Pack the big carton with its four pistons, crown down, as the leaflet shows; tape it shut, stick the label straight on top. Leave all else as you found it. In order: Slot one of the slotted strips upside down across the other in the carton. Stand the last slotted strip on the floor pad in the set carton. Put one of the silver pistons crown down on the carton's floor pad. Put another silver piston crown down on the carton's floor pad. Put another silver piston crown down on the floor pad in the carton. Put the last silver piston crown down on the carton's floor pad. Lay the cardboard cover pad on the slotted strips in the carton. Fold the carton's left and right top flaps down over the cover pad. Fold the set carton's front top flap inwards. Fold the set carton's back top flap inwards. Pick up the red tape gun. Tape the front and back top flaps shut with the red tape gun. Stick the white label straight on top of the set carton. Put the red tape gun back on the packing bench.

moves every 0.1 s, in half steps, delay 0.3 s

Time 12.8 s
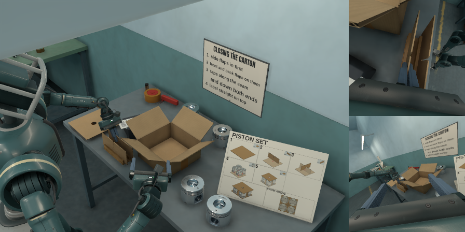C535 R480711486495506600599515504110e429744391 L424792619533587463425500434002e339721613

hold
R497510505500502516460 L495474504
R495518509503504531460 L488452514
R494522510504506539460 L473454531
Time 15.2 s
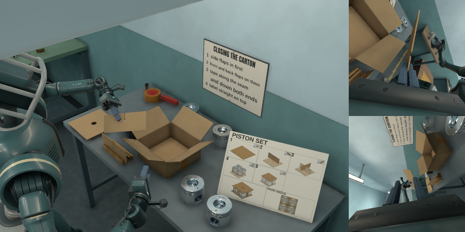C535 R474733497512500599506600500033e420744385 L438735584548548427465434434002e336714615

L562472411468480507500
L564476410467480506500
L564482410467480506500
L563488412468478507500
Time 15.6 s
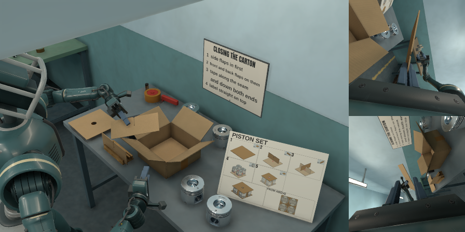C535 R474734498513500599500600500033e420744385 L453727562558531424479416450002e348723613

L563494412468478507500
L563504412468480507500
L561516415468480507500
L552528428471480507500e554530466
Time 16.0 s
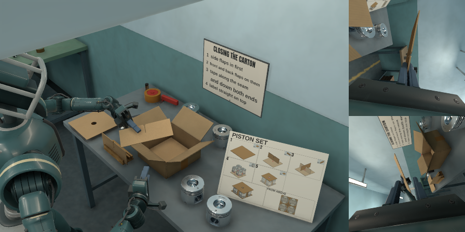C535 R474734498513500599500600500033e420744385 L467724542568516428490405470002e361730608

L538534441475484504500
L528540454479486504500
L522540464481488505500
L515528481
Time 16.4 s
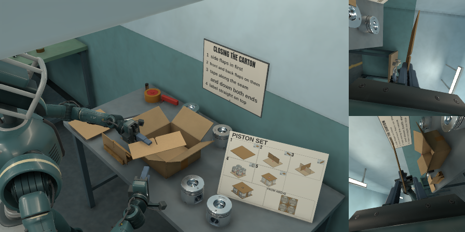C535 R474735498513500599500600500033e420744385 L477728527575505434497401489002e371734603

hold
L501504503500498500500
L499502502
hold
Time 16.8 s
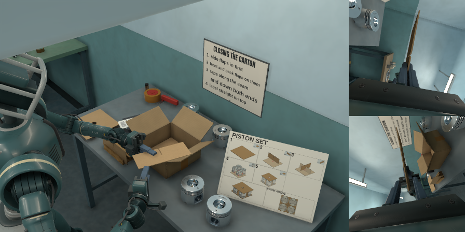C535 R474734498513500599500600500033e420744385 L481734521579500439500400500002e373746592

R499500502
R490500513
R481498526500502500500
R487498539
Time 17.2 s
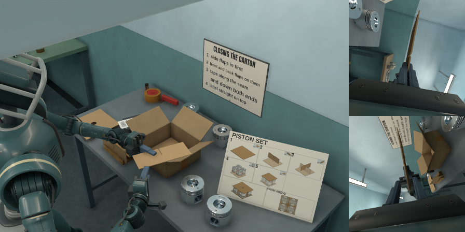C535 R474734498513500599500600500033e420744385 L481734521580500440500400500002e373747591

R500500546
R508500548
R505500544
R503500527
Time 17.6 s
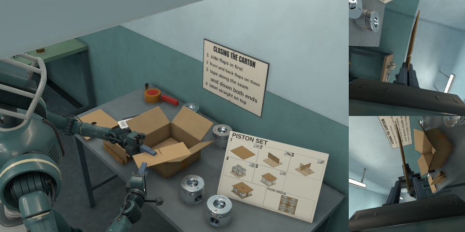C535 R472734504514500599500600500033e422744386 L481734521580500440500400500002e373747591

R501500510
hold
R498500499500500500467
L500500500
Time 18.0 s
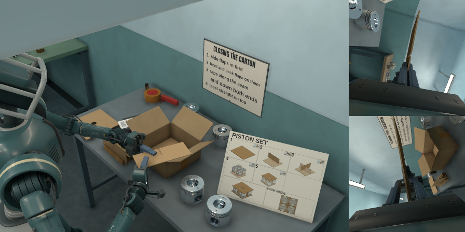C535 R473734512514500599500600500033e429745392 L481734521580500440500400500002e373747591

R500500500
hold
hold
hold
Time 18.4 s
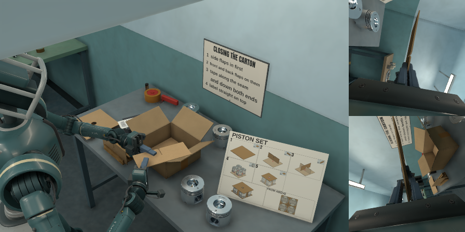C535 R473734512514500599500600500017e429744392 L481734521580500440500400500002e373747591

hold
hold
L500500500500500500525
hold
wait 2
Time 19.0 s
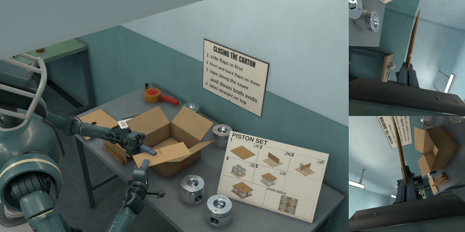C535 R473734512514500599500600500002e429744392 L481734521580500440500400500002e373747591

hold
hold
hold
hold
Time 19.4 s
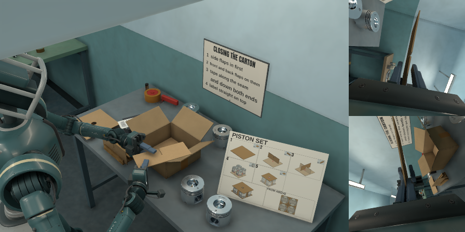C535 R473734512514500599500600500002e429744392 L481734521580500440500400500027e373747591

L494500510
L487498527500502500500
L482496540
L481498547502500501500e481446554
R501500494497496494500 L484488541507500499500
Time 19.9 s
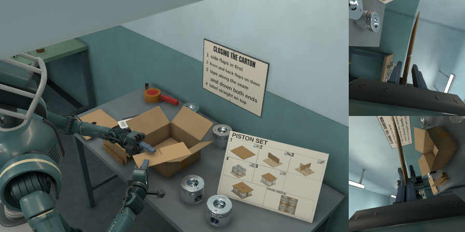C535 R473734512514500599500600500002e429744392 L480734523580500439500400500027e372746592

R504502484489488482500 L487464527517504498500
R505504475484482475500 L492440509529508498500
R505504471482480471500 L498428499536508497500
R505504471482480471500 L502426492539506496500
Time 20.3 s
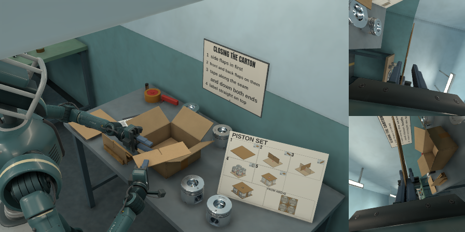C535 R473734511512501599503600498002e429744392 L476732532579502439499400496027e369736603

R505502471482480471500 L503424490537506496500
R505502471482482471500 L503424490537508496500
R504502472482482471500 L503424490539508496500
R505502471482480471500 L497434496539508496500
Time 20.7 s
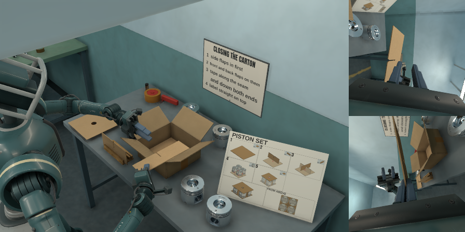C535 R474735505499514599525596487002e432741389 L476717531576517437496405470027e373728607

R505504471482480471500 L485454510537510496500
R503502470481480473500 L469482531535512495500
R502502469481480473500 L450514552533514494500
R503502470482480471500 L437538568534516492500
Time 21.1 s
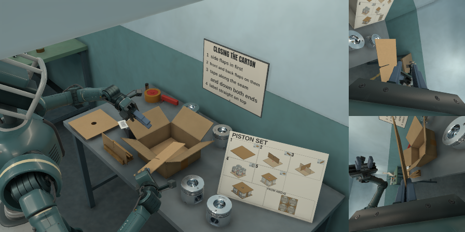C535 R475735498490528595547586480002e436735387 L476702530573532440491417445027e383716608

R503502470482480471500 L433550575534518492500
R504500468482480471500 L436556574531518494500
R504500468482480471500 L443560569527518497500
R506500469482480471500 L448566567526518499500e418482511
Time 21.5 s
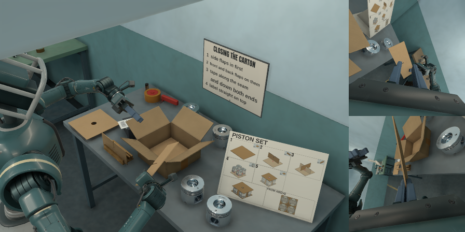C535 R476736492484544588567571477002e439729386 L465706542569543442480435427027e372710614

R506500469482480471500e508484498 L452570565525518500500e430484506
R504500468482480471500e506486497 L455572564522520501500
R504500468482480471500 L457574565522520501500
R506498469483482472500 L458574563522520501500
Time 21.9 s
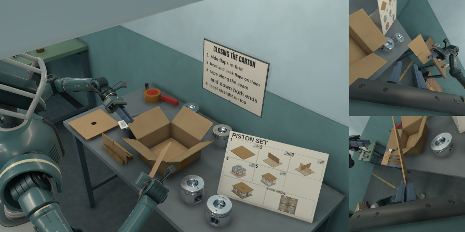C535 R477736485482559578583551480002e442724384 L453719557563553444468451419027e353707618

R504498468483482472500 L456574562522520501500
R504498468483480472500 L455574564522520501500
R505498471484482475500 L456574567522518501500
R506498473485486478500 L456574567522518501500
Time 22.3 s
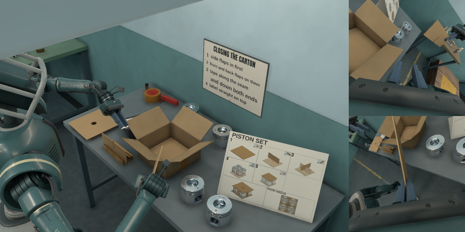C535 R478735478486573567594530487002e443720384 L443735571554563444456464417027e341705618

R504498477486486481500 L457572565522520501500
R505498480487486481500 L457572565524520502500
R505498480489488482500 L457572565524520502500
R503498483492490486500 L456574567522520501500
